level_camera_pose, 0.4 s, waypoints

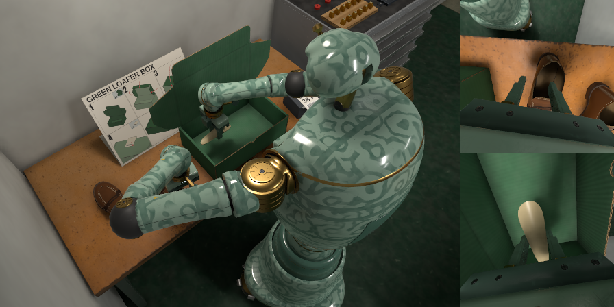R -67 1079 829, 1 100 2, 64 1 -77, 35. L -171 1104 589, 1 100 0, -87 0 -50, 46. Base. Camera 1189, -1 83 56, 100 1 0
R483770457501600502564501423035 L457776397501600500413500450046 B500500500

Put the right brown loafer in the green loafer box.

R484788457501600502565501424025 L456785399500600500413500451006
